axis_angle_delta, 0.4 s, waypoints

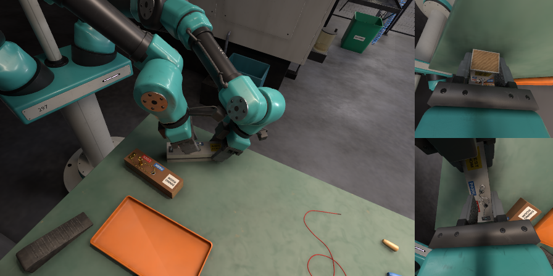R 721 -4 69, 26 26 -93, 71 -70 0, 29. L 773 61 24, -32 -31 -89, 71 -70 -1, 45. Camera 941 -280 508, -34 56 -76, 78 62 11

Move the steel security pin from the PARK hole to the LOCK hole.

right position: 1.2 1.1 -0.9; rotation: 0.24 -0.97 -0.05 0.1; gripper: 2.4
left position: 0.0 0.0 0.0; rotation: 0.91 -0.42 0.05 0.2; gripper: 3.4
